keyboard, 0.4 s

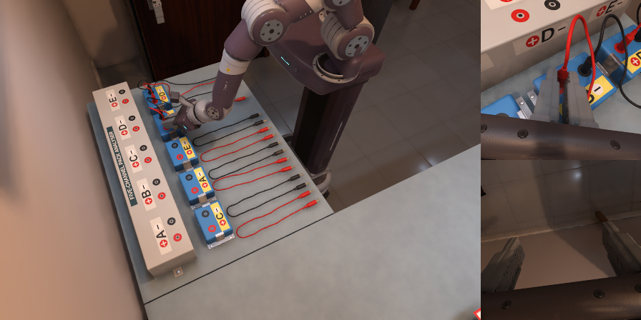R -332 744 1182, 0 100 0, 44 0 -90, 94. L -230 794 660, -78 58 23, 28 0 96, 11. Base. Camera 870, 0 84 54, 100 0 0

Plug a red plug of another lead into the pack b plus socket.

R> d1 w1 L> d1 f20 w1 x11
